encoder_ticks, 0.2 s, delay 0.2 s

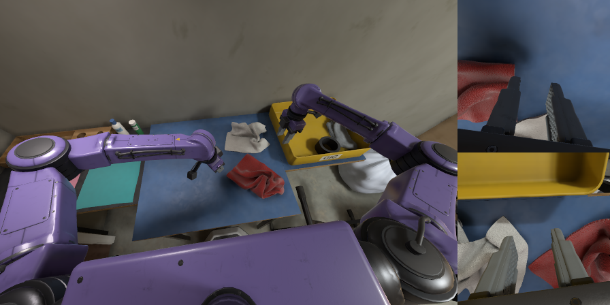R joints 75 64 101 100 -59 -107 -30, 501 -310 133, -4 7 -100, -99 -16 2, 40. L joints 89 29 76 114 -83 -77 54, 417 -3 96, 14 -20 -97, 83 55 0, 32. Torso joints 792. Base. Head -8 58. Camera 118 -10 673, 53 -7 -85, -14 -99 0
2898,2778,3199,3186,1382,836,1703,40,3060,2377,2915,3348,1107,1168,2664,32,792,0,0,2048,1956,2707

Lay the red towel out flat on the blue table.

2827,2629,3211,3142,1385,877,1486,40,3002,2256,2900,3267,1031,1194,2711,32,792,0,0,2048,1956,2707
